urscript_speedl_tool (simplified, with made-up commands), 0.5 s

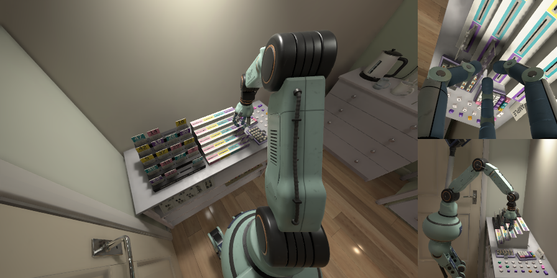R 185 579 558, 3 100 -5, -48 6 87, 19, tips 0 -18 147, 15 9 146, -15 9 146. Base. Head -29 52. Camera 1525, 0 79 62, 100 0 0

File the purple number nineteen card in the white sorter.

speedl(in_tool([0.157, 0.026, -0.084, -0.03, 0.00, 0.00]), a=5)
rq_move(220)
set_thumb([0.000, 0.000, 0.000])
set_index([0.000, 0.000, 0.000])
set_middle([0.000, 0.000, 0.000])
set_base([0.000, 0.000, 0.000])
set_head([0.00, 0.00])
